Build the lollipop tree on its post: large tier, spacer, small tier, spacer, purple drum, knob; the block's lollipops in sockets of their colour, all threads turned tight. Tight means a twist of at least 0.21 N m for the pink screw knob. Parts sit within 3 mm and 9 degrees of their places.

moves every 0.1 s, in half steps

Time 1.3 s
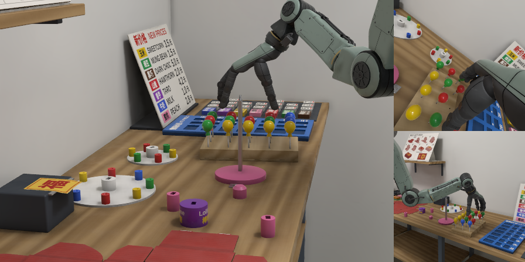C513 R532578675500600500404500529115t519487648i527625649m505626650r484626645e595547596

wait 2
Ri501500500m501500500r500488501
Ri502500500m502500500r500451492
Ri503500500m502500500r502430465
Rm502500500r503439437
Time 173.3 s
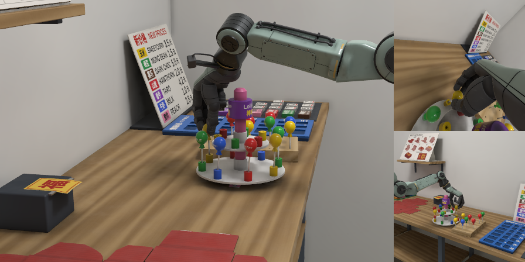C513 R504583632498600501469498595020t519536648i530574649m508575649r487552568e599536573

R498504496
hold
Rt501513496
hold
Rt501510498i499496499m500495499
Rt500503500i500498500m500498500
R500504500t500499500i500501500m500501500
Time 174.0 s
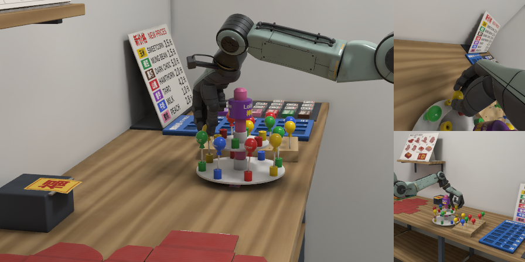C513 R504583631498600501469498595021t519535648i530575649m508575649r487552568e599536573

hold
R500502500t500499500i500501500m500501500
Ri500501500m500501500
R500496500t500497500i500503500m500503500
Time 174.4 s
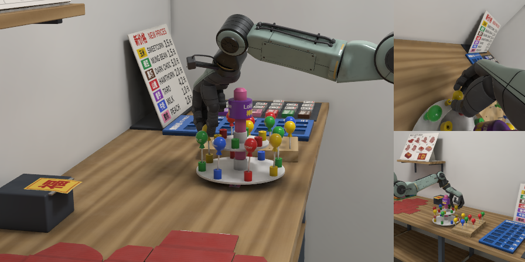C513 R504584631498600501469498595024t519533648i531576649m508577649r487552568e599536573

R500484500t500493500i500508500m500509500r500498503
R500470502t500490500i500511500m500512500r500497507
R505464510i500510500r500497508
R514464523r500498508
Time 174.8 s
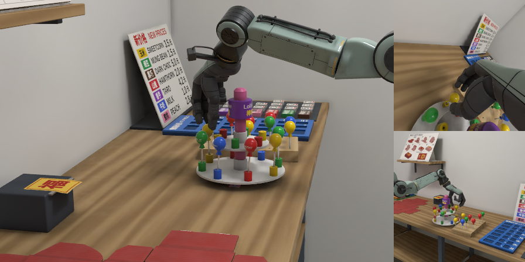C513 R504578632497600501469498595044t519525648i531586649m508588649r487549574e599535574

R531474546
R543484568500498498500r500500503
R552492578498496498500r500500502
R560496583500496500500
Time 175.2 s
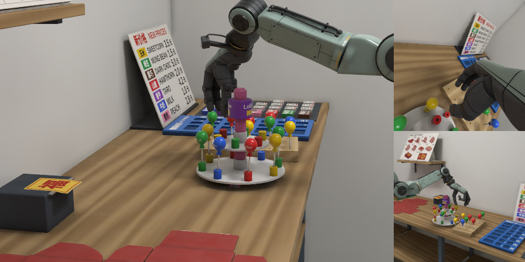C513 R513574645498600500468499595047t519523648i531589649m508590649r487548579e603536579

R570498576500494500500
R579498564500494498500
R588498551500496498500
R597498538500496498500
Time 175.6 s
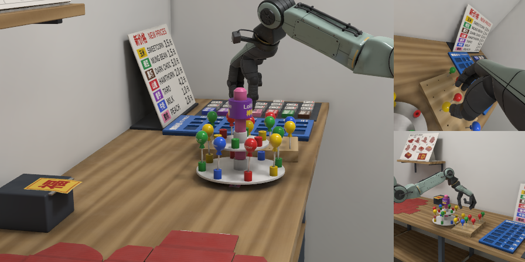C513 R531573660499600500464500593047t519523648i531589649m508590649r487548580e613540583

R600500524500496498500
R599502516500496498500
R583508510
R564514507
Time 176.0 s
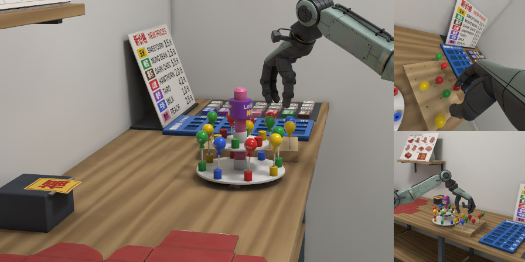C513 R552574664499600500461500592047t519523648i531589649m508590649r487548580e625545580

R538520505
R516524503
R504516500
hold
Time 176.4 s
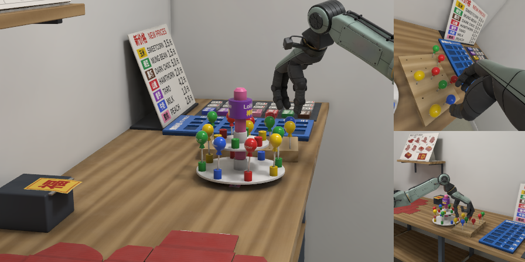C513 R558578665500600500461500592047t519523648i531589649m508590649r487548580e629547578

R500500500
hold
Rt501501500m501499500
R500510500500498500500t501505500i500496500m501496500
R500522500t500508500i500493500m500492500
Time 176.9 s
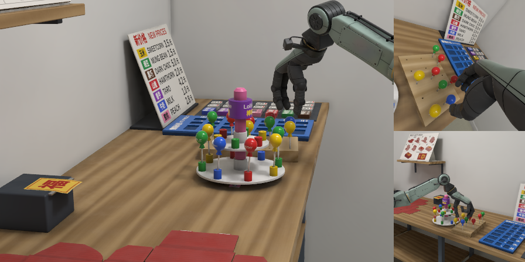C513 R558579665500600500461500592045t519524648i531588649m508588649r487548580e629547578

R500530500t500511500i500490500m500490500
R498532500t500510500i500490500m500489500
R500528500t500502500i500499500m500499500
R500520500t501512497i499495499m500494498r500501497
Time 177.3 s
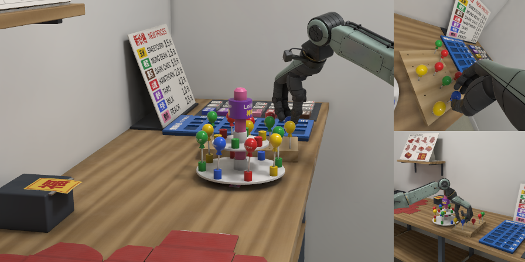C513 R558586665500600500460500592024t520535648i531578650m508577650r487548580e630547577

Rt500498500i500499500m500500501r500501500
R500504500t500497501i500497501m500501501r500500501
Rt500507499i500498500m500497499r500499500
Rt502522493i499491497m499489495r500500496
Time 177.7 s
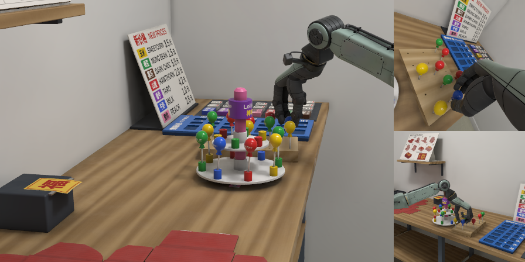C513 R558587665500600500460500592024t520535648i530576650m508578650r487549580e631548577

Rt502524493i499490497m499488496r500500496
R500498500t501516496i499492498m499491497r500500496
R500494498t501514496r500500497
R500488500t501513496i499493498m500492497r500500497
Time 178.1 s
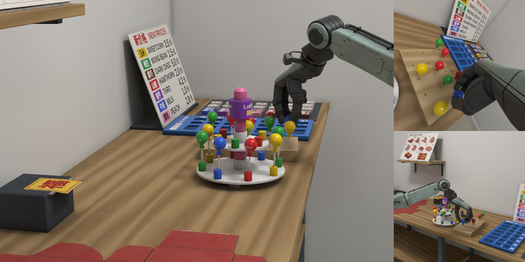C513 R558587665500600500460500592019t520538648i531576650m508577649r487549574e631548577

R500478500t500512497i499494498r500501497
R500468500t500511497i499495498m500493498r500501497
R500464500t500510497m500494498r500501497
R500468500t500510497i499496499r500501497
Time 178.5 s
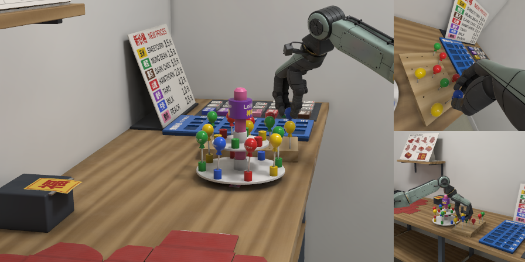C513 R558581665500600500460500592020t520537648i530576649m508577650r487550571e630547578

R500482500r500501497
R500494500
Rr500501499
hold
R500498500
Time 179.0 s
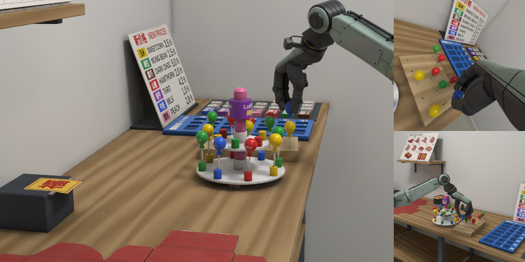C513 R558578665500600500460500592020t520537648i530576650m508577650r487551568e629547578

R498482500
R498464498500498500500
R493442489500492500500t500512497i500495499
R486428479500488500500
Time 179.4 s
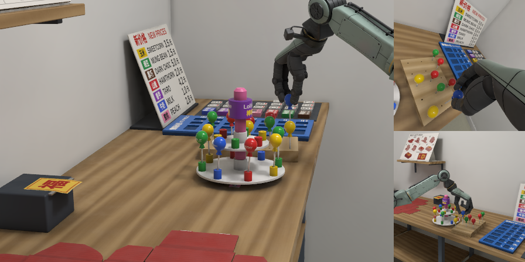C513 R557570664500600500458500591020t520537648i530576650m508577650r487551568e628546580

R475438464500484500500
R466460451498482498500t500511497
R455486434498480498500
R448508424500476500500t500510497
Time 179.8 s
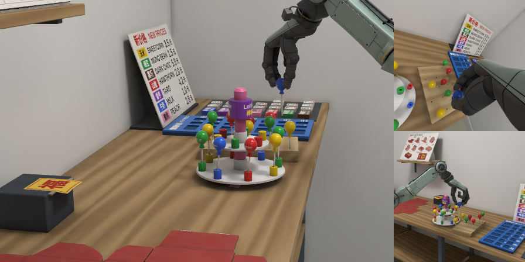C513 R549561653500600500446500584020t520537648i531576650m508577650r487551568e624545579

R446528422500476500500t499509498i499496499
R450538426498478500500m500495498
R460550443498484502500
R475556464500490502500
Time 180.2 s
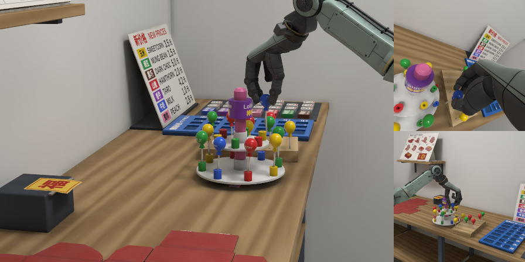C513 R538569637501600500433500574020t519537648i531575650m508577650r487551568e625547572

R487546483t500509498i499497499
R496532494t500508498
R500516500
R502504500i500498499m500496499
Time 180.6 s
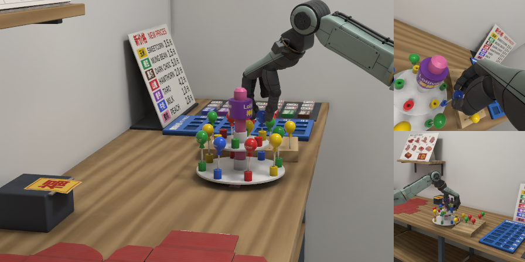C513 R537577635500600500432500573020t519537649i530576650m508577650r487551568e627548570

hold
Ri500497499
R500500502
R500508502500498502500t501510497i499495499m500493498
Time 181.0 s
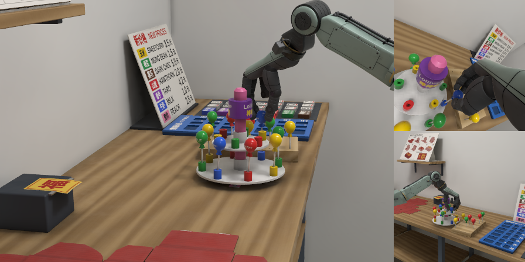C513 R537577635500600500432500573021t519537648i531576649m508577650r487551568e627548570

R500518502502498504500
R500524502
R498526502
R496532502t500511498
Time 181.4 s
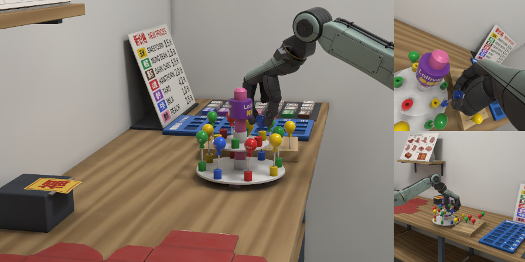C513 R537581636498600501431498573020t519537648i530575650m508576650r487551568e629549569

R492518505
Rt500511497
hold
R500500500t501509498i500497499m500495498
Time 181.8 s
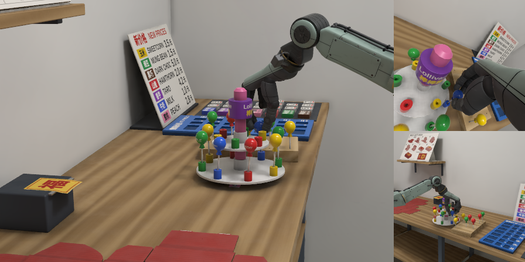C513 R536583636498600501431498573020t519537648i530576650m508577650r487551568e629549569

Rt500508498
Rt500507498
hold
Rt500504499i500499500m500497499
Rt500501500i500501500m500500501
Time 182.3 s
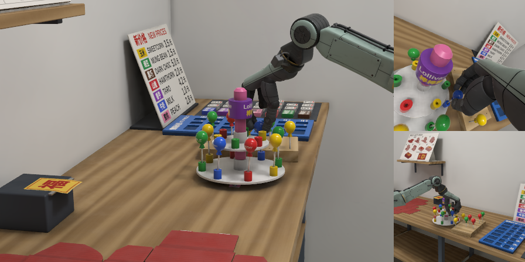C513 R536583637498600501431498573021t519536648i531575650m509576650r487551568e629549569

R500502500t500499500m500501500
Ri500501500m500501500
Rt500499500i500501500m500501499
R500500500t500499500i500502500m500502500
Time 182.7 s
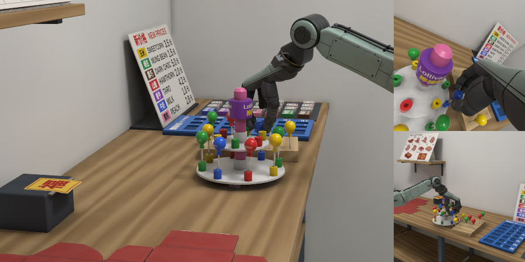C513 R536584637498600501431498573024t519535649i531577650m509578650r487551568e629549569

R500490500t500495500i500505500m500506500r500500501
R498474500t500491500i500508500m500508500r500498506
R498464506t500489500i500511500m500509499r500499506
R499464518i500508500r500499506
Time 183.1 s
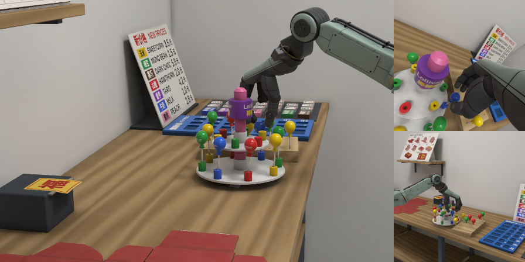C513 R535579637498600501431498572040t519527649i531585650m509586650r487550572e628548570

R495468540r500499506
R491478567r500499505
R489488587498500498500r500499504
R488494597
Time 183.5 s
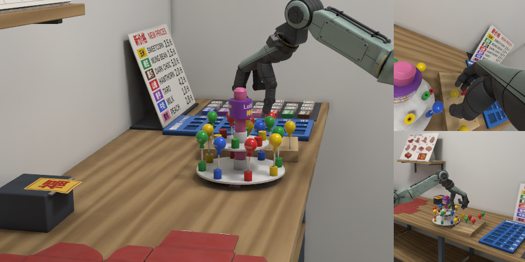C513 R534574650499600500431499572048t519523649i531589650m509589649r487549578e621544579

R489500591500500498500
R492508576500502498500
R494514550
R496520524
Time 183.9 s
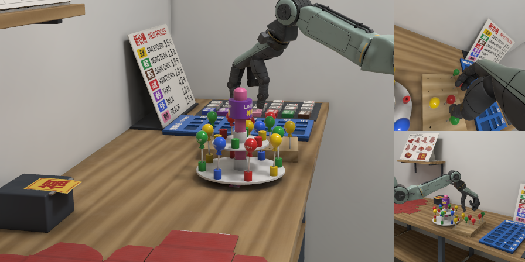C513 R532575667500600499431501573048t519523649i531589650m509589649r487548579e615538590

R499520508
hold
hold
R500500500
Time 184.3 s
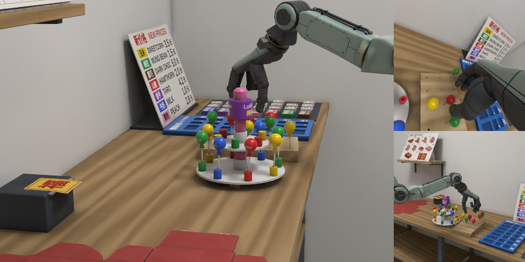C513 R532578669500600500432500573048t519523649i531589650m509589649r487548579e615538590

hold
R500506500t501504500i500497500m500497500
R500516498t501507500i500494500m500494500
R500526498t500510500i500490500m500491500
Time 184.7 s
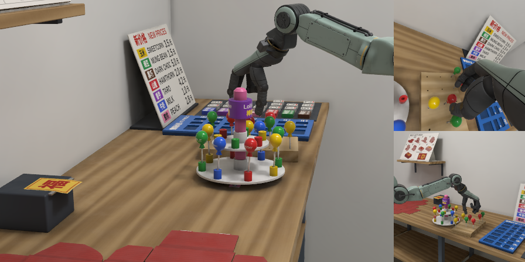C513 R532580668500600500432500573039t520527649i531585650m509585649r487548579e615539590

R500534500t500511500i500489500m500489500
R500534500t500502500i499499500m500499500
R500526500t501513497i499494499m499494499r500500498
R500514500t500501500i500498500m500499500r500500501
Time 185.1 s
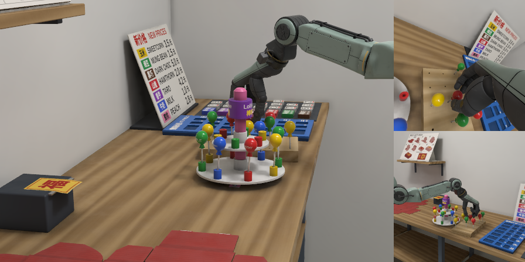C513 R532587668500600500432500573022t520537648i530578649m508578649r487548578e616539589

Rt500502500i500496500m500496500r500500501
Rt500503499m500498499r500500501
Rt502518495i499494498m499493497r500500497
Rt502523492i499492497m499491496
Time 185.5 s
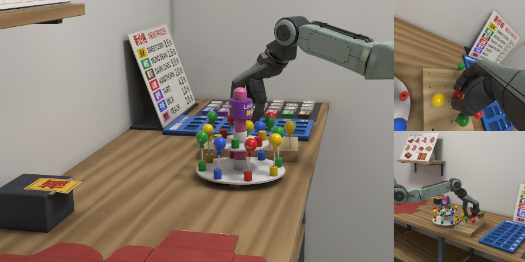C513 R532587669500600500432500573020t520538648i531576650m508577649r487548578e616539589

Rt502519494r500500496
R500498500t502519494i499491497m500490497r500500496
R500494500
R500482500r500500497
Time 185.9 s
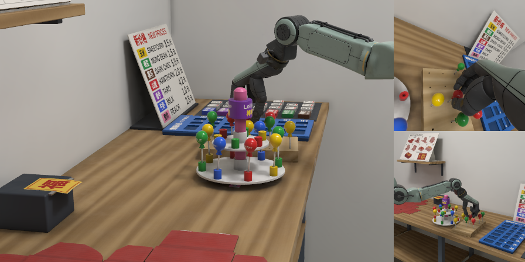C513 R532586668500600500432500573019t520538648i531576649m508577649r487548574e616539589

R500470500r500501497
R500464500t502518495r500501497
R500466500t502517495i498492498m500491497r500501497
R500474500r500501497
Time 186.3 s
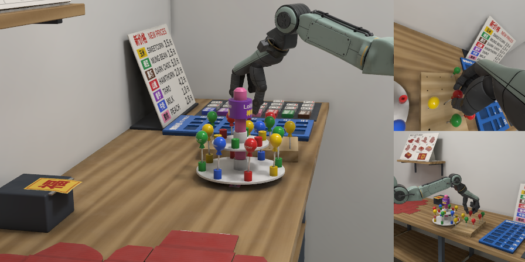C513 R532579669500600500432500573019t520538648i531576649m508577649r487550570e616539590

hold
Rt501515495i499492498m499492497r500501498
Rt501514496i499493498r500502499
hold
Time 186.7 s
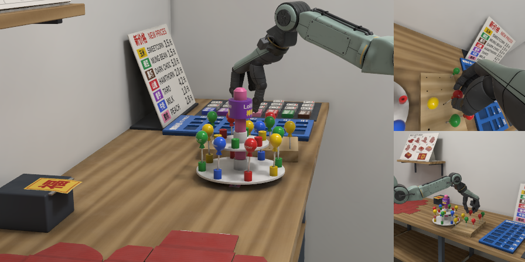C513 R532578669500600500432500573019t520538648i530576650m508577649r487551568e615538590

R492496497500498500500t501513496m500493497
R481492490i499494498
R461490481500492500500
R438488469500480500500
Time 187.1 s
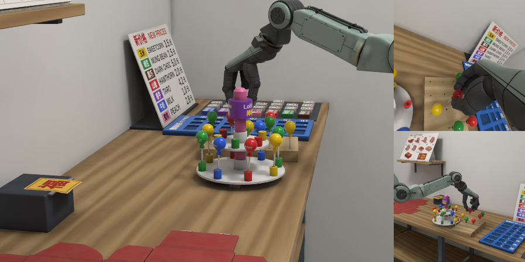C513 R525576666500600500428500569020t520538648i530576649m508577649r487552568e613537590

R433484459500472500500
R446484446500470500500t501515495i499493498
R473486434500468502500
R504486422500466502500
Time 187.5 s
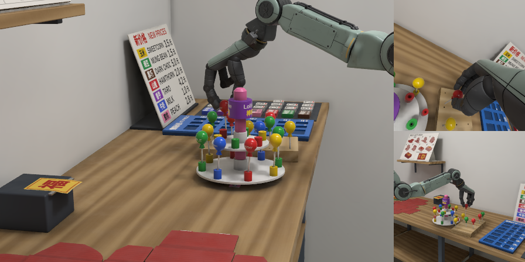C513 R516573653500600500413500550019t520538648i530576649m508577649r487552568e608536589

R522492423500470500500
R525502438498480500500t501516495i499492498m500491497
R519516457498488500500
R510526479
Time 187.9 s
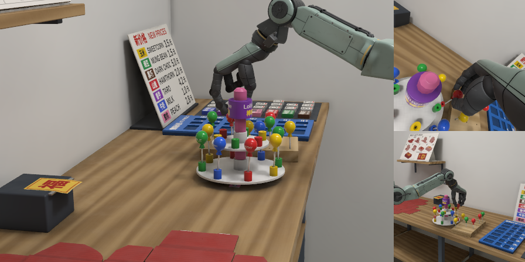C513 R520575640500600501407500537019t520538648i531576650m508577649r487552568e615541583

R502522494
R502510498498500500500
hold
Rt501515496i499493498m500492497
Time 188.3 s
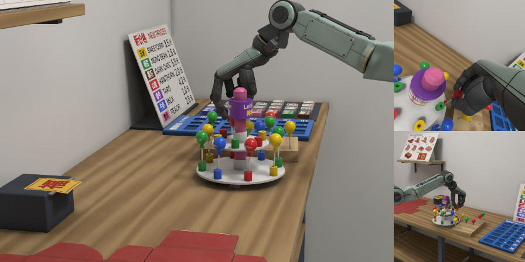C513 R520577640500600500407500537019t520538648i531576650m508577649r487552568e616542582

hold
R500500502500500502500
R502502504501500508500
R504508502503500510500t500514496m499493497
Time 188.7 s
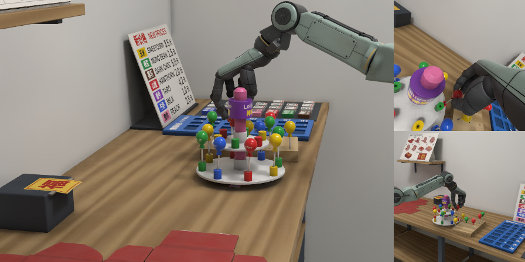C513 R521577640496600501407496537020t520538648i531576650m508577649r487552568e617542581

R502514500t500513496i499494498
R500520500500500502500
R498524500500500502500
R496522500
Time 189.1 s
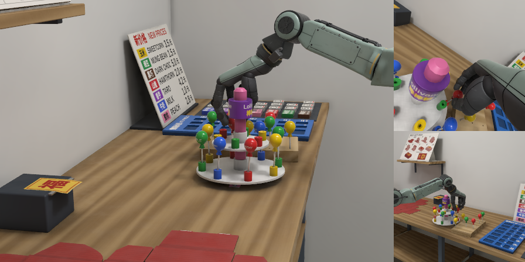C513 R520582640494600501407494537020t520538648i531576649m508577649r487552568e619543580

R492516499
R492508499t501514496
hold
Rt502515495i499493498m500492497
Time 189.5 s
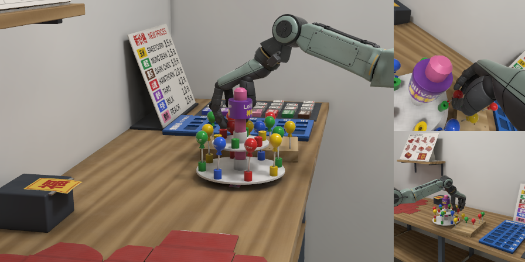C513 R519583640494600501407494537019t519538648i531576649m508577649r487552568e618543580

hold
hold
Rt501508498i499496499m500496499
R500502500t500500501i500499500m499500500
